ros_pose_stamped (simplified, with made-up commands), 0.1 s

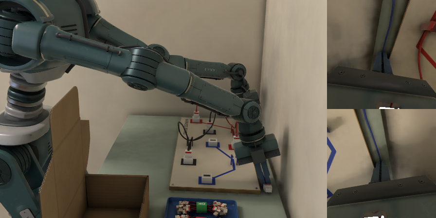R 662 -118 795, 31 1 -95, 95 0 31, 3. L 662 327 795, 30 0 -95, -95 0 -30, 3. Base. Camera 492 -1166 1335, -10 95 -31, 99 10 0
right_pose: {position: {x: 0.6622, y: -0.1182, z: 0.7951}, orientation: {x: 0.698, y: 0.699, z: 0.115, w: 0.106}}
right_gripper: {position: 0.0028}
left_pose: {position: {x: 0.6617, y: 0.3269, z: 0.7950}, orientation: {x: -0.699, y: 0.699, z: -0.108, w: 0.108}}
left_gripper: {position: 0.0030}
base: {forward: 0.0000, left: 0.0000, turn_left: 0.000}

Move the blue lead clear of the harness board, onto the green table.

right_pose: {position: {x: 0.6636, y: -0.1176, z: 0.7971}, orientation: {x: 0.698, y: 0.699, z: 0.116, w: 0.105}}
right_gripper: {position: 0.0000}
left_pose: {position: {x: 0.6633, y: 0.3261, z: 0.7965}, orientation: {x: -0.698, y: 0.699, z: -0.109, w: 0.108}}
left_gripper: {position: 0.0000}
base: {forward: 0.0000, left: -0.0001, turn_left: 0.000}
